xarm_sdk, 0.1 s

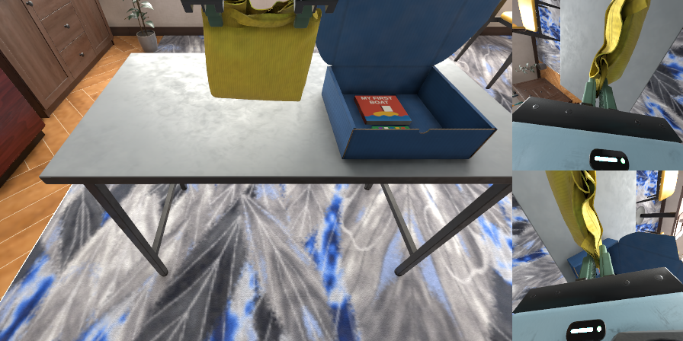R 645 -68 295, 59 -1 -81, 81 1 59, 8. L 651 61 295, 59 -1 -81, -81 0 -59, 7. Base. Head 0 49. Camera 224 0 422, 66 0 -75, 0 -100 0
right.set_servo_cartesian([645.1, -68.4, 295.5, 144.0, 0.6, 90.1])
right.set_gripper_position(64)
left.set_servo_cartesian([650.6, 61.0, 295.2, -143.7, -0.2, -90.3])
left.set_gripper_position(58)
base.move(0.0, 0.0, 0.0)
head.move(-0.1, 48.8)

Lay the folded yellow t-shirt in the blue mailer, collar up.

right.set_servo_cartesian([645.0, -68.7, 295.6, 144.2, 0.5, 90.1])
right.set_gripper_position(39)
left.set_servo_cartesian([650.5, 60.8, 295.4, -143.8, -0.2, -90.2])
left.set_gripper_position(39)
base.move(16.6, -34.3, 0.0)
